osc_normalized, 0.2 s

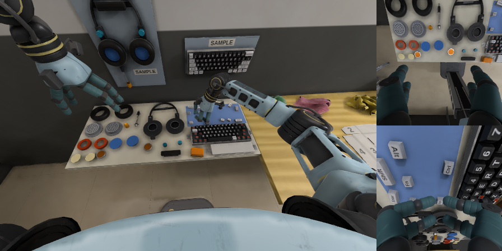R 531 -86 43, -4 35 -93, -100 -7 2, 10, tips 18 -13 109, 19 13 109, -19 13 109, -19 -13 109. L 396 240 302, 0 0 -100, 0 -100 0, 112, tips 19 66 131, 19 -66 131, -19 -66 131, -19 66 131. Camera 126 -5 558, 57 -4 -82, -8 -100 0

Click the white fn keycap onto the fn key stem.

[0.188, 0.001, -0.027, 0.000, 0.011, 0.023, 0.79, 0.000, 0.000, 0.000, 0.000, 0.000, 0.000, 0.000, 0.000, 0.000, 0.000, 0.000, 0.000, 0.000, 0.000, 0.000, 0.000, 0.000, 0.000, -1.00, 0.000, 0.000, 0.000, 0.000, 0.000, 0.000, 0.000, 0.000, 0.000, 0.000, 0.000, 0.000]
